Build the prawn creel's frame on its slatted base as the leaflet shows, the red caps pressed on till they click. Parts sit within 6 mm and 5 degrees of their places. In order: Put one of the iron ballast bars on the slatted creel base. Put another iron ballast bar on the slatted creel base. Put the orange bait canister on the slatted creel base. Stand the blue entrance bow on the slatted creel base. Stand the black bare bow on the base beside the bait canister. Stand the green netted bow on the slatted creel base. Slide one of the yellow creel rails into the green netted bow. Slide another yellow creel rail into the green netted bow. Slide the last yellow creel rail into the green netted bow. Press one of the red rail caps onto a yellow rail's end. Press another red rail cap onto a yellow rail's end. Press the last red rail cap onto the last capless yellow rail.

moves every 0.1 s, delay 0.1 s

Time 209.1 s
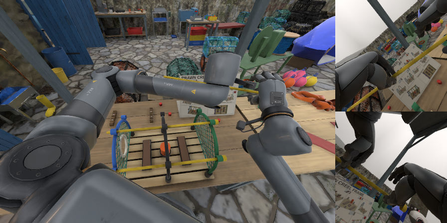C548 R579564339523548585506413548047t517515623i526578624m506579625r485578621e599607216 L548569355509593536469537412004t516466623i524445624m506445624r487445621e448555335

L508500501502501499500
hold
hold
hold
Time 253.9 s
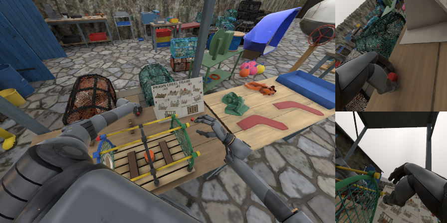C548 R538623336418539542481413545047t516515623i526578625m506579625r485579621e597608223 L435680410500600500467499406034t517480623i526429625m506429625r485430621e414594307

Lt500496500i500505500m500505500r501506500
Lt500496500i499505500m500505500r501506500
L499500500t500496500i499505500m500505500r501506500
Lt500496500i499506500m500505500r501506500
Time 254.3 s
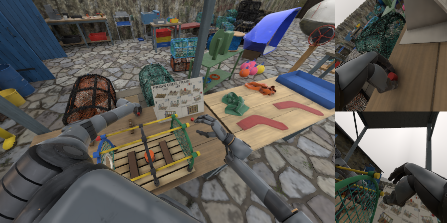C548 R538623336418539542481413545047t516515623i526578625m506579625r485579621e597608223 L435680410500600500467499406023t517475623i525435625m506436625r486437621e414594307

Lt500496500i499506500m500505500r501506499
Lt500501500i500501500m500505500r501506499
Li500500499m500503500r500505500
Lt502479494i499513495m500505497r500502500
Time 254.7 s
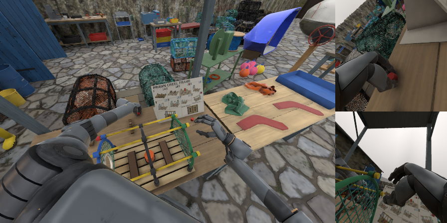C548 R538623336418539542481413545047t516515623i526578625m506579625r485579621e597608223 L434680410500600500467500406018t517474624i525439626m506441625r487445621e414594307

Lt504463486i498521491m500508495
Lt504467488i498519493
Lt505465485i498523491m500510495
R501499500 L501499500t506466485i498523490
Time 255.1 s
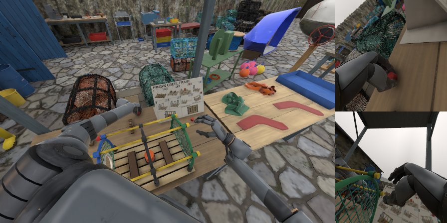C548 R538623336418539542481413545047t516515623i526578625m506579625r485579621e597608223 L434680410500600500467499406013t515470623i525440625m506441625r487447621e414594307

R507497501 L501495500
R514492503 L501489500i498524489
R526485504499500500500 L500479500
R538479506498499499500 L500470500
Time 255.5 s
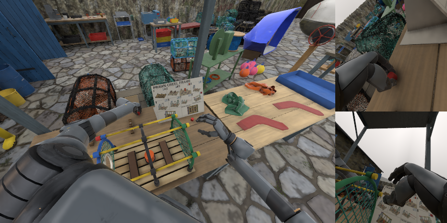C548 R541621337418539542481413545047t516515623i526578625m506579625r485579621e599607223 L435678410500600499467499406013t515470623i525439625m506441625r487447621e412594307

R545475507 L500463500
R547474508 L501459500e481479498
R545476507501500501500 L500461500t508465484i498525488m500512494
R541478506501501501500 L500464500t508467485i498524489
